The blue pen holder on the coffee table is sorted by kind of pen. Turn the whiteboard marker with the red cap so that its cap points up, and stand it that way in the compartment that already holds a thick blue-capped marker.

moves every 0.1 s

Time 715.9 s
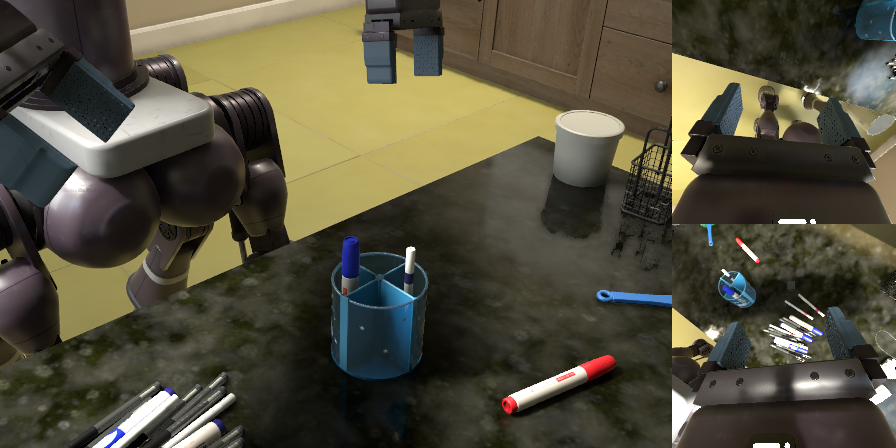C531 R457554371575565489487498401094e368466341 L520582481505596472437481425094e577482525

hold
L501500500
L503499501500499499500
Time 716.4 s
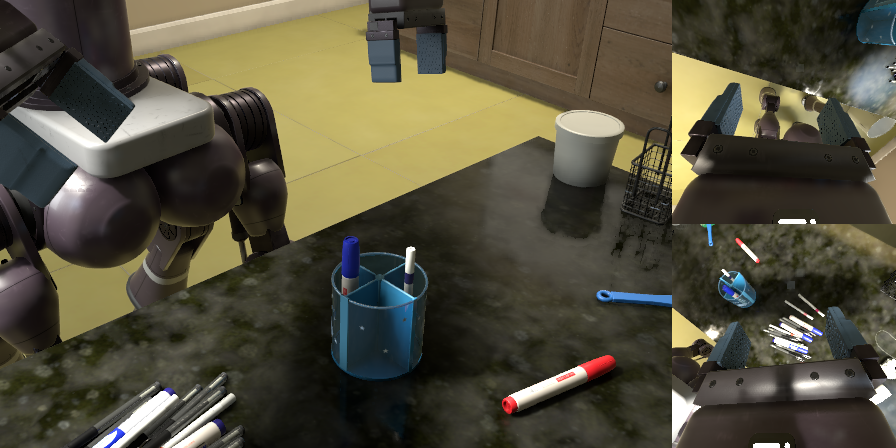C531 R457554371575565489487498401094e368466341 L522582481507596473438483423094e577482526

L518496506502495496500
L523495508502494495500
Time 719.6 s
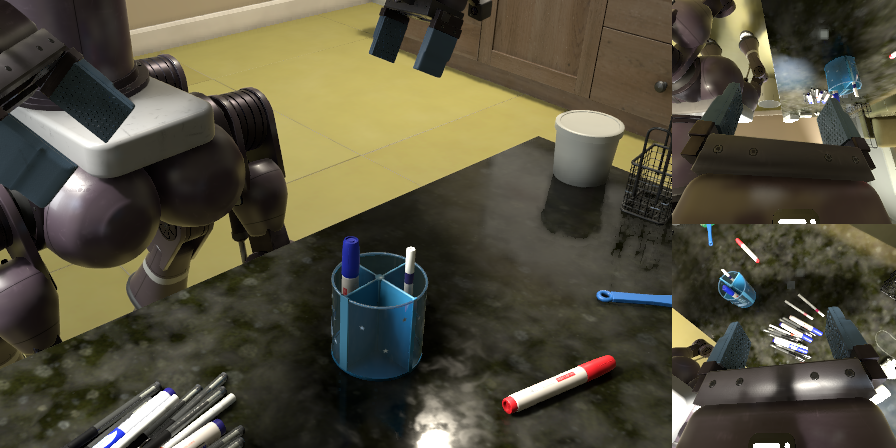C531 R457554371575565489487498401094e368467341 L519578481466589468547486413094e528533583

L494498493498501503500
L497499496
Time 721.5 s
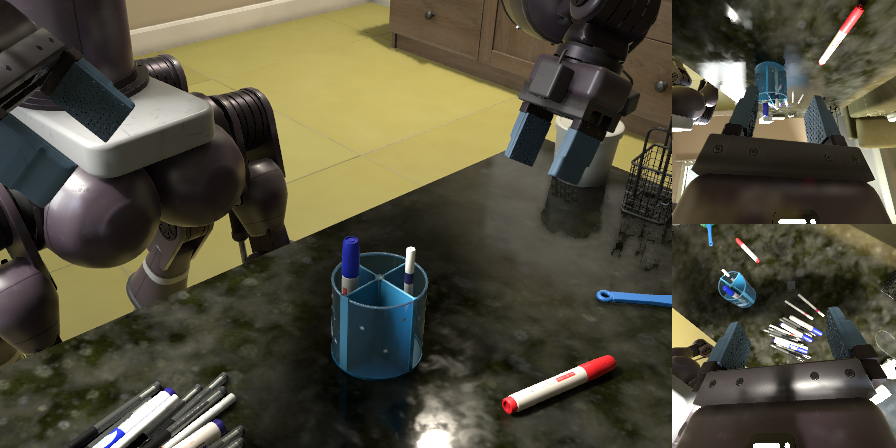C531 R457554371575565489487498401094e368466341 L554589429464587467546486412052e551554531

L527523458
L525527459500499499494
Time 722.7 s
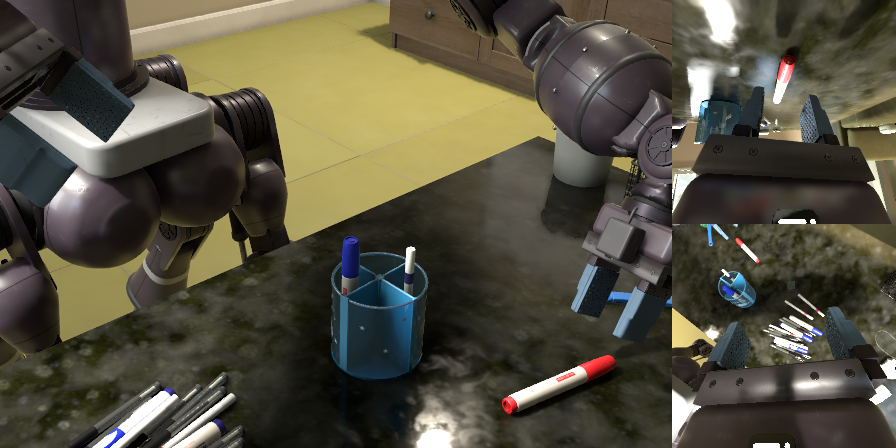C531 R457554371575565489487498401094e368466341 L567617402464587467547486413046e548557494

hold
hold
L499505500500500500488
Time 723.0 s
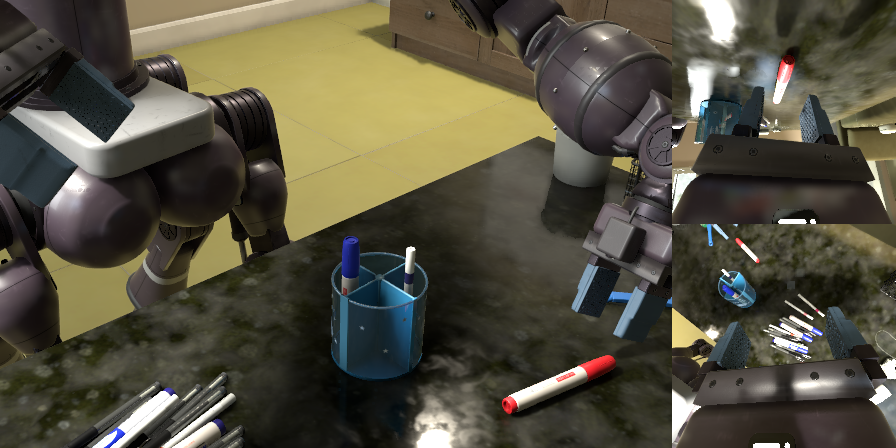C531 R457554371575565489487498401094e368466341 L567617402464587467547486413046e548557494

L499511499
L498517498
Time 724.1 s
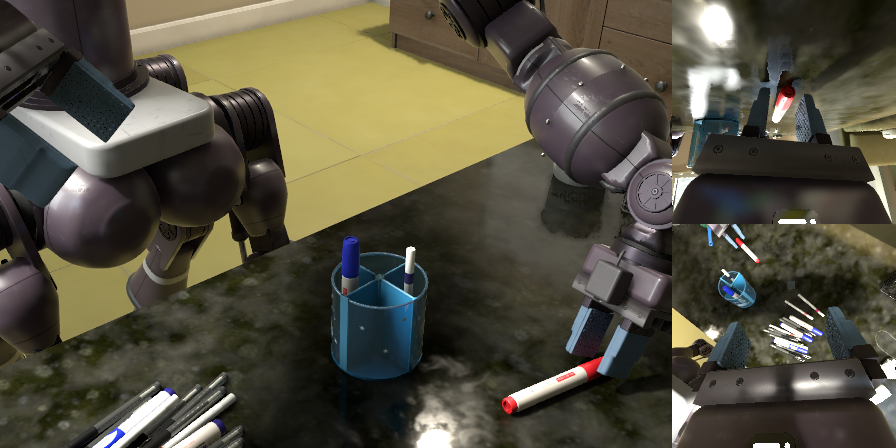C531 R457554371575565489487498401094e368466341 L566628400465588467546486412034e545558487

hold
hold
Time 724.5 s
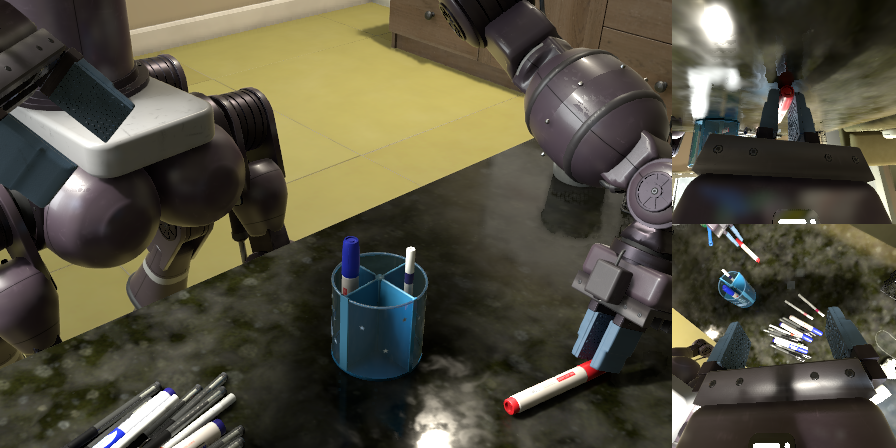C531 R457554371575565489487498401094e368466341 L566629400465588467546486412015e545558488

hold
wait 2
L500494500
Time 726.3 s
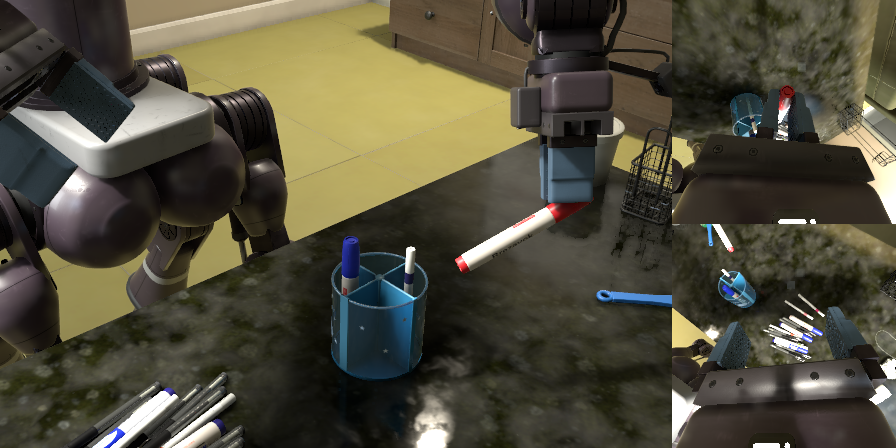C531 R457554371575565489487498401094e368466341 L551581405507593463495463407015e557550507

L479474504497510484500
L477476505497510484500
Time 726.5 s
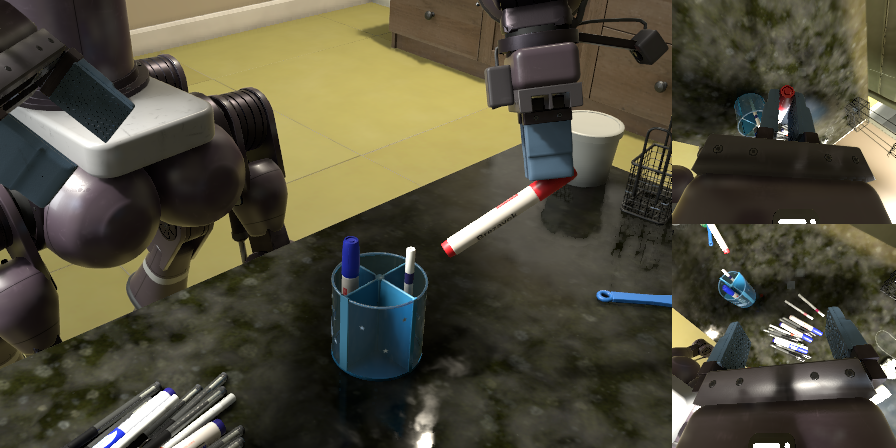C531 R457554371575565489487498401094e368466341 L546575406515590460484462409015e559549507

L477478505498510484500
L476480505498510485500
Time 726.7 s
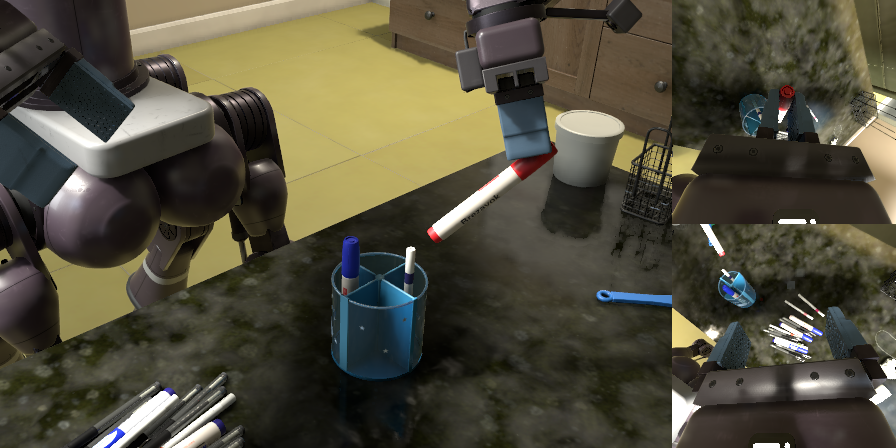C531 R457554371575565489487498401094e368466341 L541571407522588457473463411015e560548507

L475481505497510485500
L474483505497510485500
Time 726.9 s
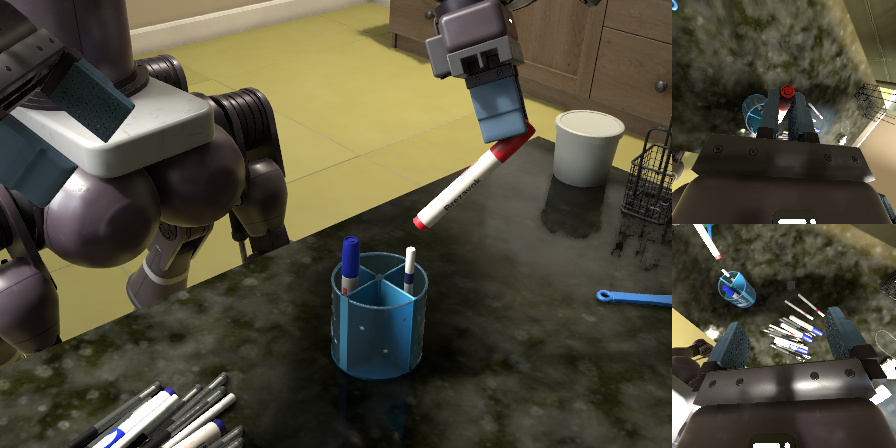C531 R457554371575565489487498401094e368466341 L537568408527585454466464413015e560547506

L474485505497510484500
L474488505497509484500
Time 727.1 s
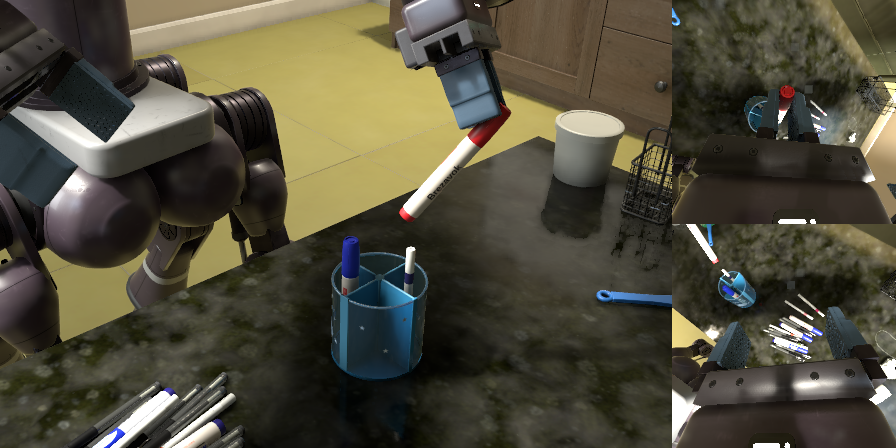C531 R457554371575565489487498401094e368466341 L530564409535579449453468418015e560547504

L474489506497509485500
L475491506498510485500
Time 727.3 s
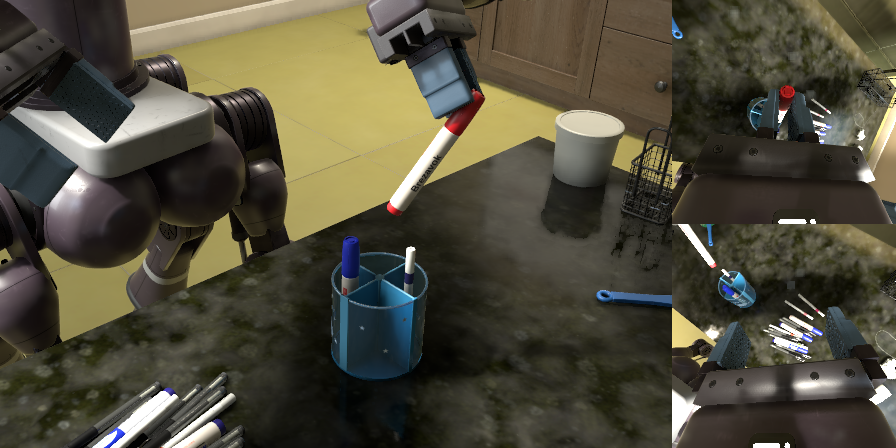C531 R457554371575565489487498401094e368466341 L525562410540574445445471422015e560547502

L475493505498510484500
L475496505497510484500
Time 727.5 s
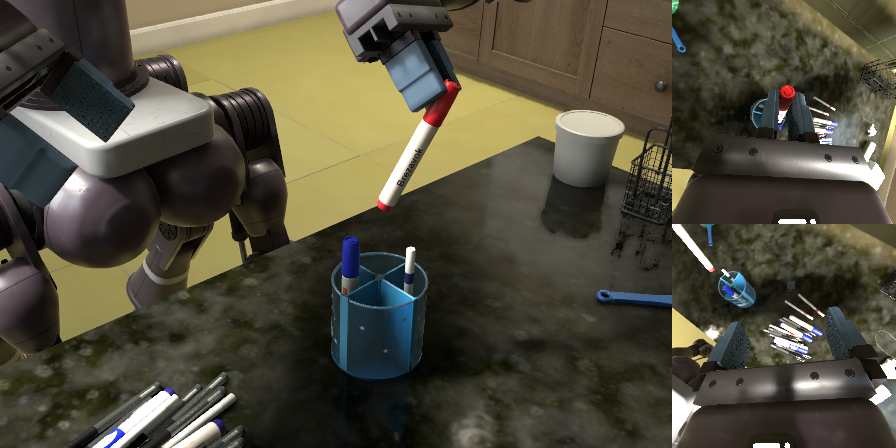C531 R457554371575565489487498401094e368466341 L521561411543570442438476425015e559547500

L474497505497510485500
L475500505497510485500
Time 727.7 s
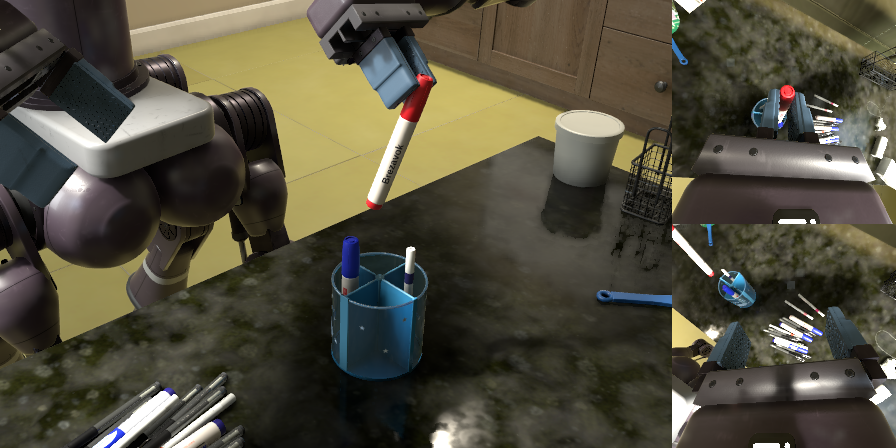C531 R457554371575565489487498401094e368466341 L514560413546562436429483432015e558548497

L476502504497510484500
L479504504498509485500
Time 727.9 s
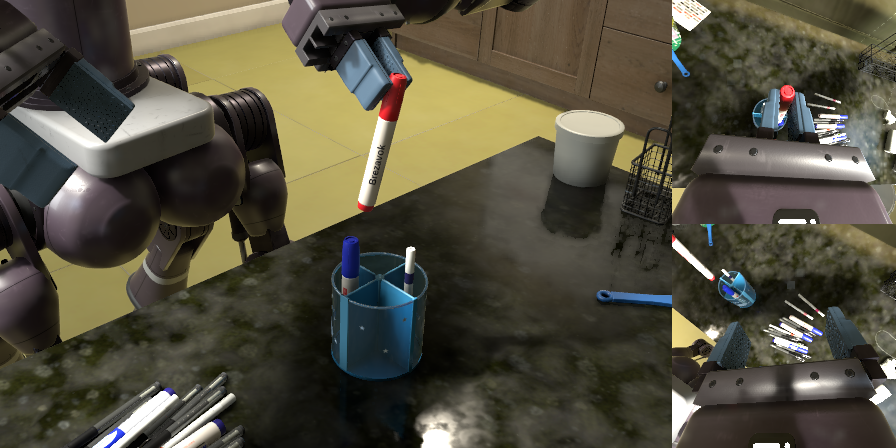C531 R457554371575565489487498401094e368466341 L509561413549554432422491438015e557549495

L481506504498508487500
L483508503499506491500
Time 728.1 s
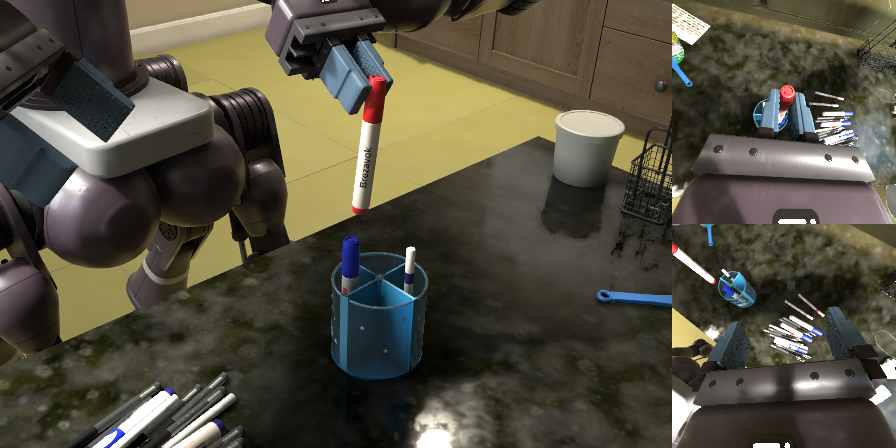C531 R457554371575565489487498401094e368466341 L506562414549549428419497442015e556550494

L485508503499504494500
L490506502
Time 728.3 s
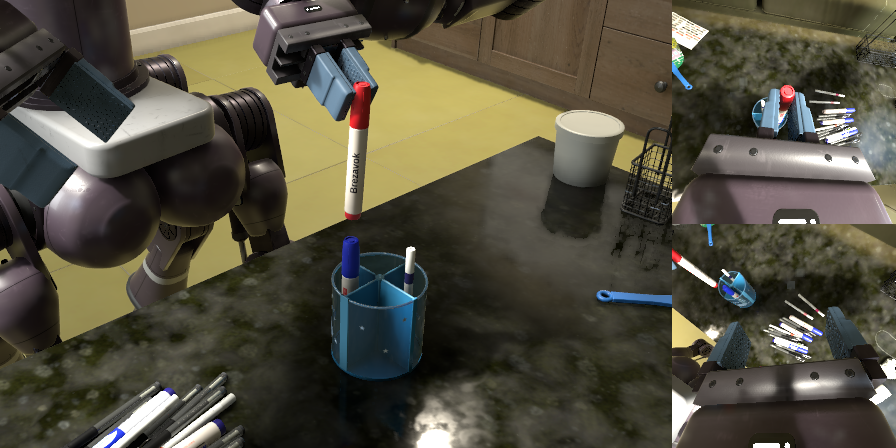C531 R457554371575565489487498401094e368466341 L503564415550547427417500444015e554551493

L494504501500501499500
hold
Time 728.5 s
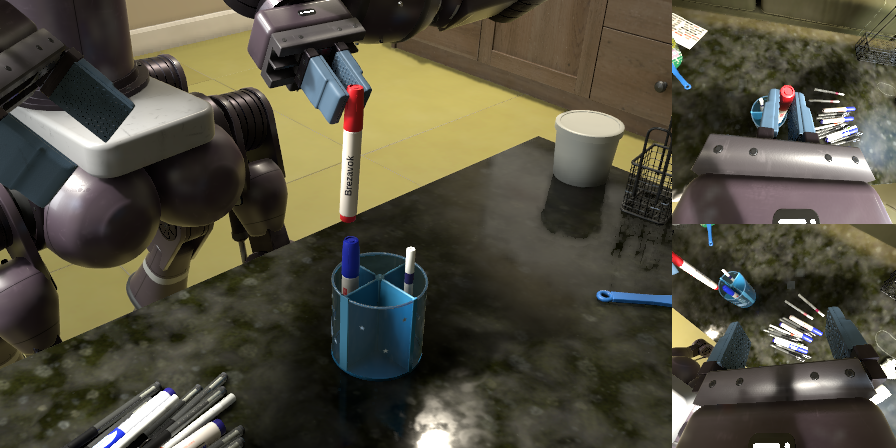C531 R457554371575565489487498401094e368466341 L502564415549547427417500444015e553552492

hold
hold
L501502503
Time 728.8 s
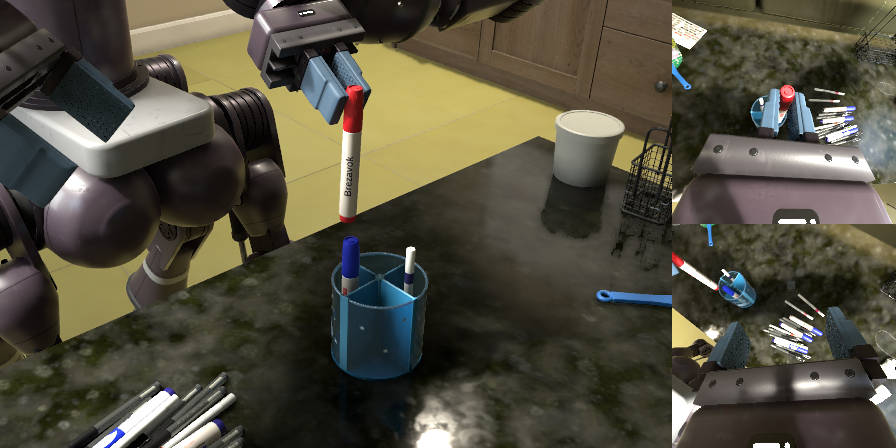C531 R457554371575565489487498401094e368466341 L502564415549547427417500444015e553552492

L501505504
L500511503500500499500
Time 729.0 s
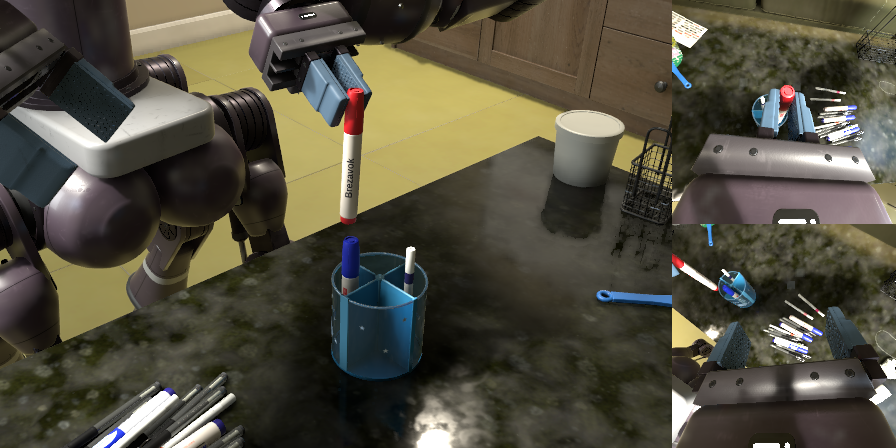C531 R457554371575565489487498401094e368466341 L502565416549547427417500444015e554552493

L498516499500500497500
L498518497501500497500
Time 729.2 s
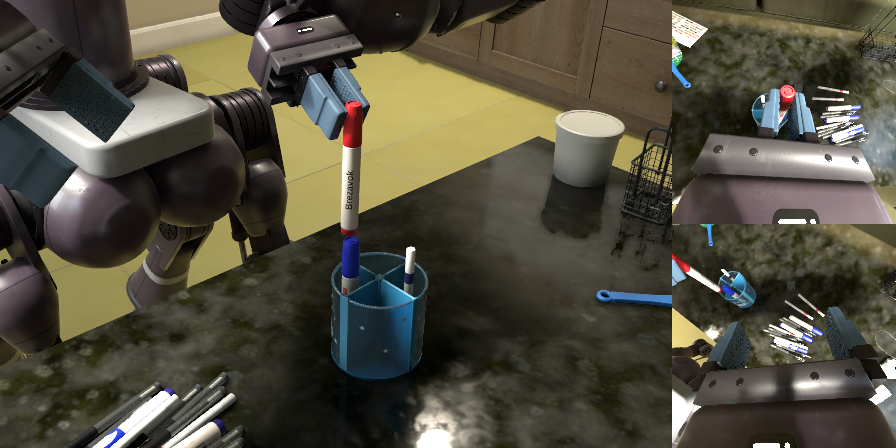C531 R457554371575565489487498401094e368466341 L502569415551546427417502444015e553553494

L498517496501500498500
L499516496
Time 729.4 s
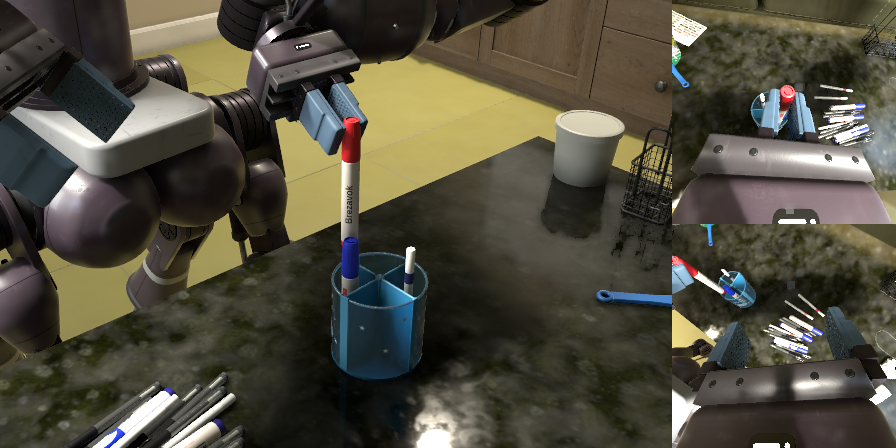C531 R457554371575565489487498401094e368466341 L501573415551546427417503444015e552554494

L500515497
L500513499
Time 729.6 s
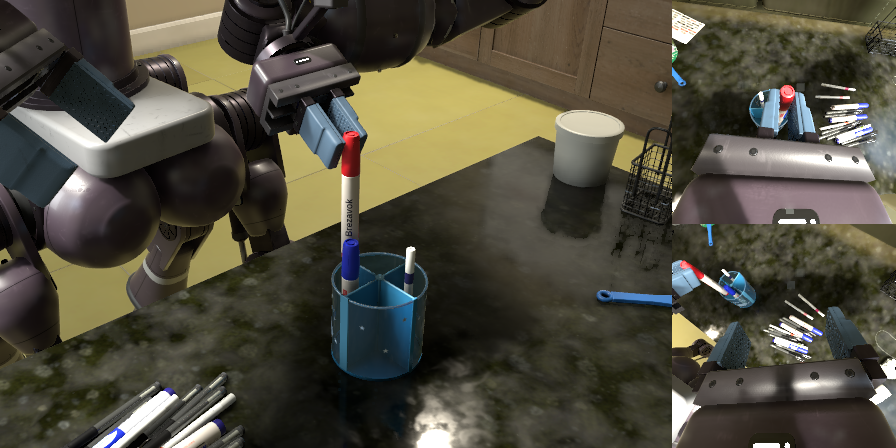C531 R457554371575565489487498401094e368466341 L502576414551546427417503444015e551555494

L500512500
L500513500
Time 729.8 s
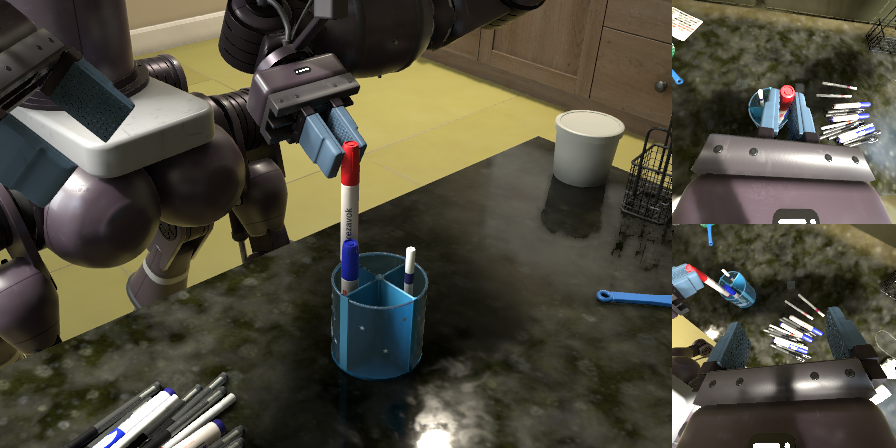C531 R457554371575565489487498401094e368466341 L502579414551546427417503444015e551555495

L500514500
L499518502
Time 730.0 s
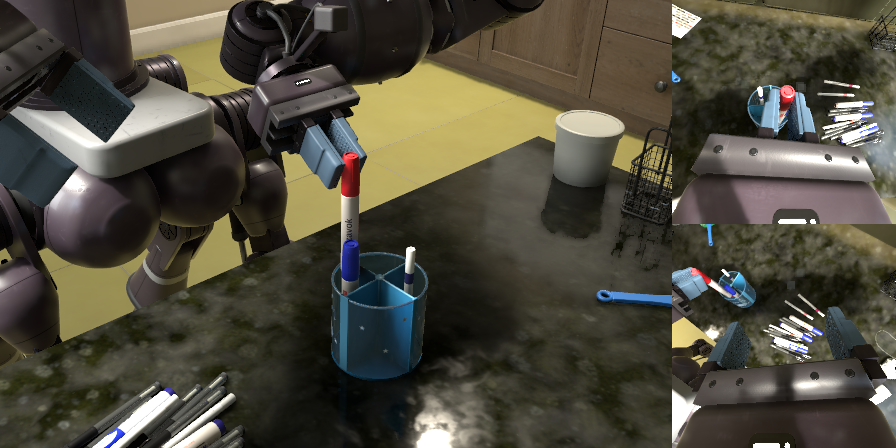C531 R457554371575565489487498401094e368466341 L502582414551546427417503444015e550556495

L499522503
L500526503
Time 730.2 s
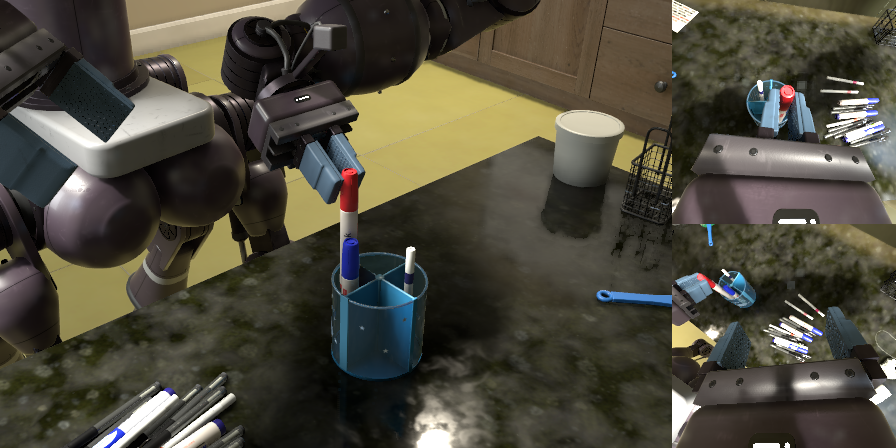C531 R457554371575565489487498401094e368466341 L501587415551546427417503444015e549557497

L500527502
L500528501
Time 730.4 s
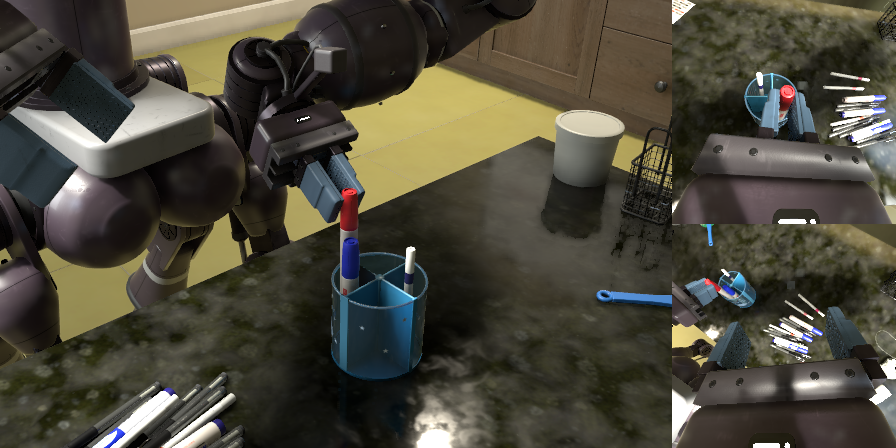C531 R457554371575565489487498401094e368466341 L501592415551546427417503444015e548558498

L500528501e495505501
L500524500
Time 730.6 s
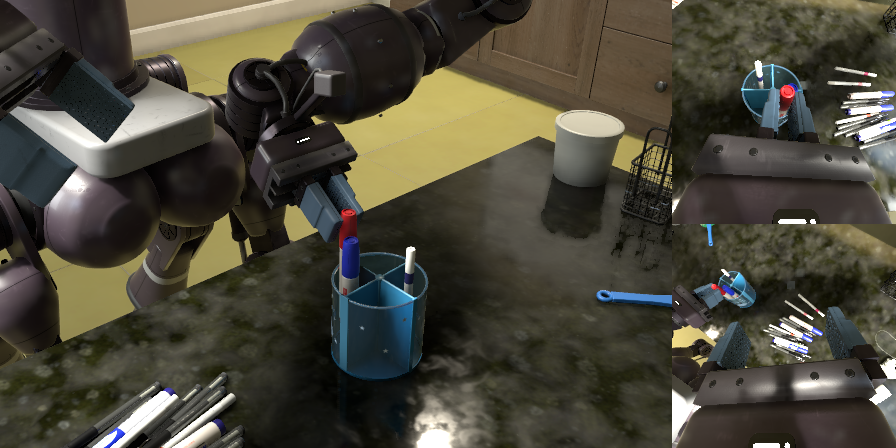C531 R457554371575565489487498401094e368466341 L501598415551546427417503444015e546559499

L500517500
L500510500
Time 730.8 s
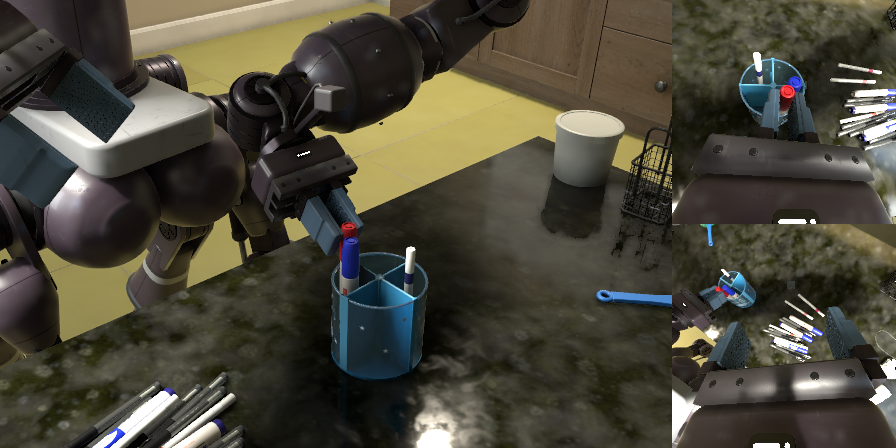C531 R457554371575565489487498401094e368467341 L501601415551546427417503444015e546560499

L500506500
hold
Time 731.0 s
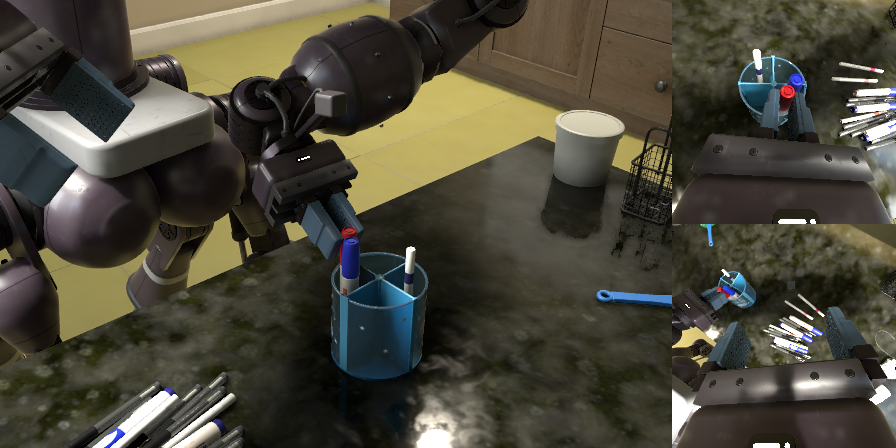C531 R457554371575565489487498401094e368467341 L502602415551546427417503444015e545560499

hold
hold
L500500500500500499516
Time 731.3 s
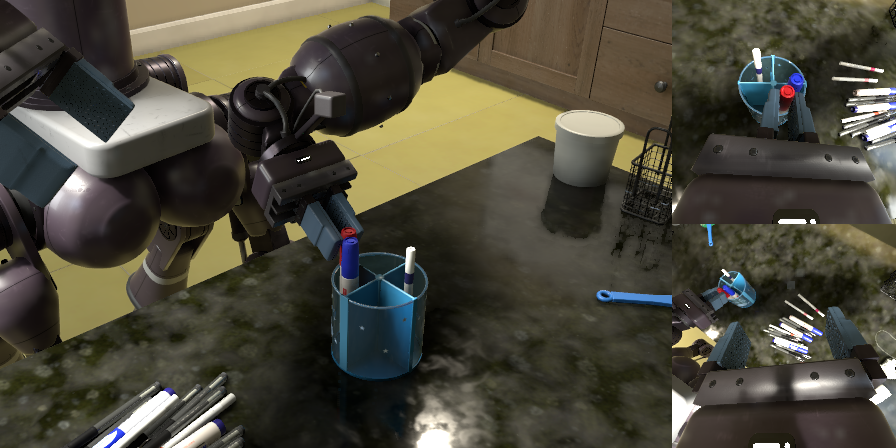C531 R457554371575565489487498401094e368467341 L501602415551546427417503444015e545561499

hold
hold
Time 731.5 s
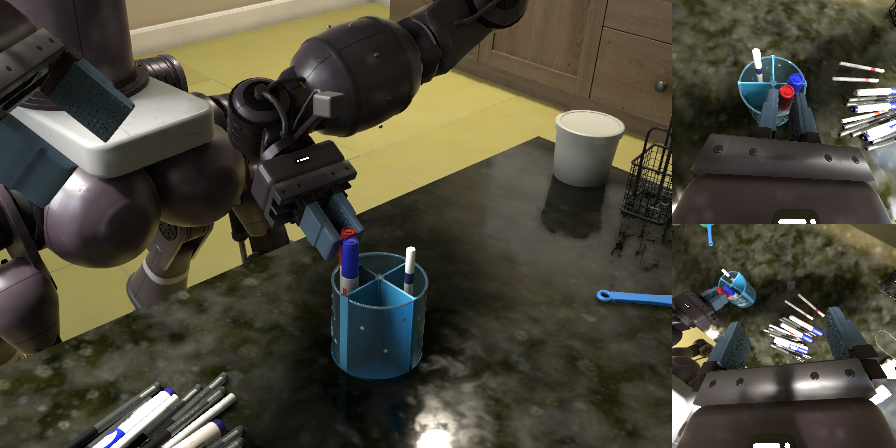C531 R457554371575565489487498401094e368467341 L501602415552545427417504444024e545561499

hold
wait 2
L499499501
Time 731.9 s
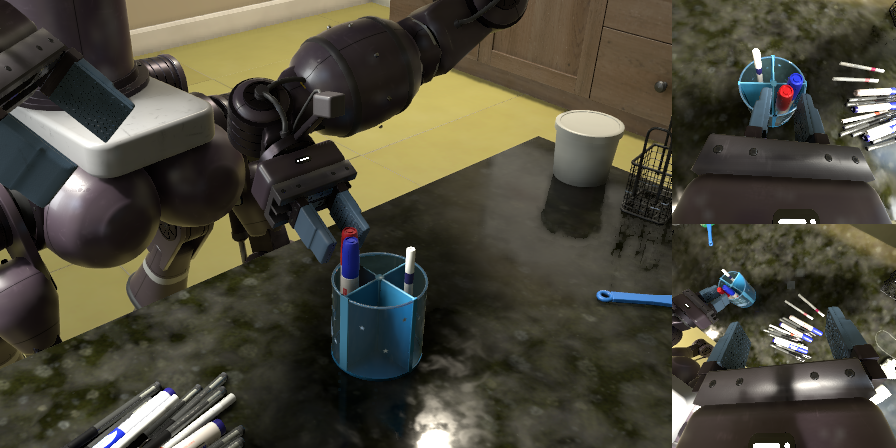C531 R457554371575565489487498401094e368467341 L501602415552545427417504444031e545561499

L498497503
L496492507
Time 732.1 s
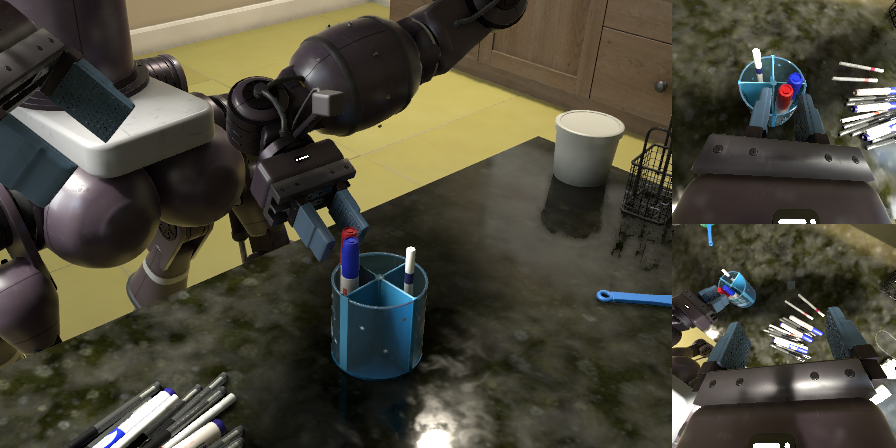C531 R457554371575565489487498401094e368467341 L501602416552545427417504444031e545561499

L493487510
L491481513
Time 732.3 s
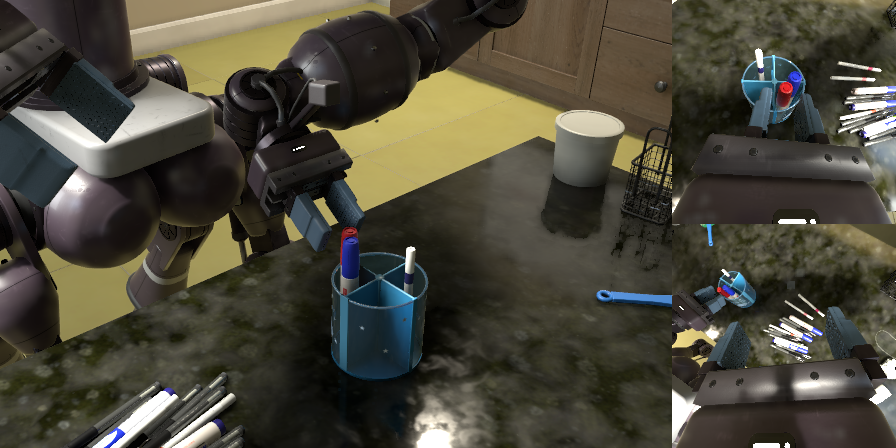C531 R457554371575565489487498401094e368467341 L500600417552545427417504444031e545561500

L489475515
L489470515500500500521e503498502
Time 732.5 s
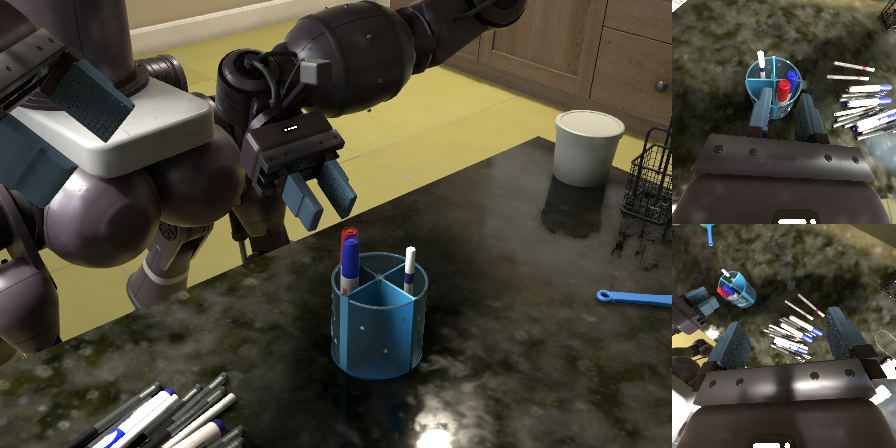C531 R457554371575565489487498401094e368467341 L497594421551546427417504444031e545561501

L490466514
L492466511500500500540
